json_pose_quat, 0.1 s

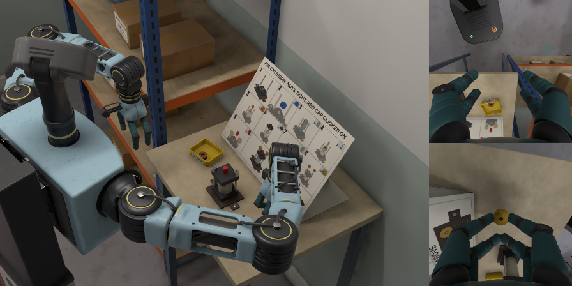R 462 -281 67, 1 8 -100, -99 11 0, 18, tips 19 -16 130, 19 18 131, -19 6 127, -19 -5 126. L 329 134 159, 0 0 -100, 26 96 0, 72, tips 19 44 131, 19 -44 131, -19 -44 131, -19 44 131. Base. Camera -340 -859 1255, 51 51 -69, 71 -70 1
{"right": {"position": [0.462, -0.281, 0.067], "rotation": [0.032, -0.666, 0.744, 0.027], "gripper": 0.018, "thumb": [0.019, -0.016, 0.130], "index": [0.019, 0.018, 0.131], "middle": [-0.019, 0.006, 0.127], "ring": [-0.019, -0.005, 0.126]}, "left": {"position": [0.329, 0.134, 0.159], "rotation": [0.001, -0.132, -0.991, -0.001], "gripper": 0.072, "thumb": [0.019, 0.044, 0.131], "index": [0.019, -0.044, 0.131], "middle": [-0.019, -0.044, 0.131], "ring": [-0.019, 0.044, 0.131]}, "base": [0.000, 0.000, 0.000]}

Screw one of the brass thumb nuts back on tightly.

{"right": {"position": [0.460, -0.238, 0.119], "rotation": [0.029, -0.749, 0.662, 0.031], "gripper": 0.004, "thumb": [0.019, -0.001, 0.124], "index": [0.019, -0.006, 0.120], "middle": [-0.019, -0.005, 0.121], "ring": [-0.019, 0.005, 0.121]}, "left": {"index": [0.019, -0.045, 0.131], "ring": [-0.019, 0.045, 0.131]}}
